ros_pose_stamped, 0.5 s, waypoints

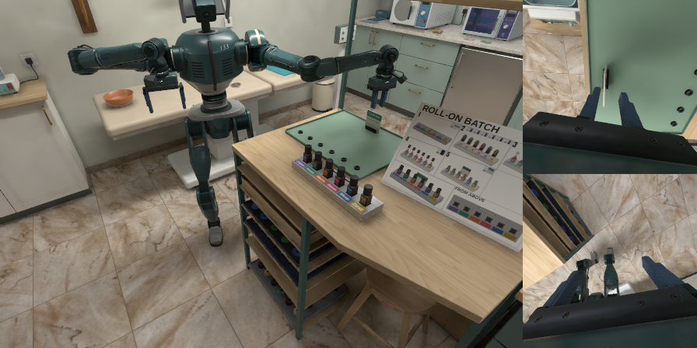R 366 -199 232, 0 0 -100, 0 -100 0, 110. L 404 662 141, 0 -1 -100, 15 -99 1, 34. Base. Camera 1470 -74 685, -79 16 -60, 22 97 -4
right_pose: {position: {x: 0.3656, y: -0.1993, z: 0.2320}, orientation: {x: -1.000, y: 0.000, z: 0.000, w: 0.001}}
right_gripper: {position: 0.1100}
left_pose: {position: {x: 0.4038, y: 0.6619, z: 0.1405}, orientation: {x: 0.997, y: 0.075, z: -0.002, w: 0.003}}
left_gripper: {position: 0.0338}
base: {forward: 0.0000, left: 0.0000, turn_left: 0.000}

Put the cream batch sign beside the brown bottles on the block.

right_pose: {position: {x: 0.3657, y: -0.1994, z: 0.2318}, orientation: {x: -1.000, y: 0.000, z: 0.000, w: 0.000}}
left_pose: {position: {x: 0.3934, y: 0.6707, z: 0.1251}, orientation: {x: 0.987, y: 0.160, z: -0.001, w: -0.001}}
base: {forward: 0.0001, left: -0.0003, turn_left: 0.000}
